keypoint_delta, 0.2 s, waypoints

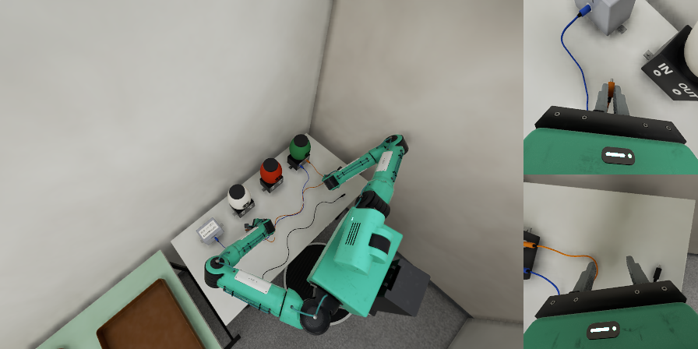R 370 1361 663, 26 84 48, 88 0 -48, 58. L -173 1367 344, -58 80 13, 22 0 97, 11. Base. Camera 2202, -6 88 47, 100 7 0

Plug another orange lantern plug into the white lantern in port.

R523522448560484509533484472 L507513500512491535504491558 B500500500
